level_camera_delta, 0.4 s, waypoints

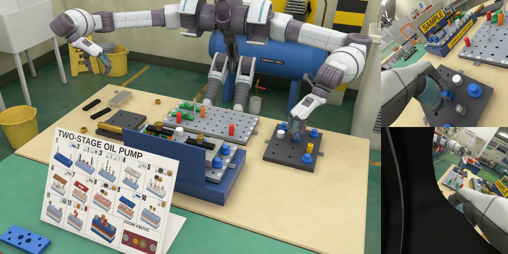R -444 722 1594, 5 99 14, 92 0 -39, 74, tips 22 11 154, 34 105 155, 9 105 155. L 422 824 1195, 0 100 0, 77 0 64, 15, tips 21 -38 153, 34 -73 155, 9 -74 155. Base. Camera 877, 0 55 83, 100 1 0

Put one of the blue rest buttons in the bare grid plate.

R500500500500500500501t500500500i500500500m500500500 L500478500500500500485t501488497i499508498m500507497 B500500500
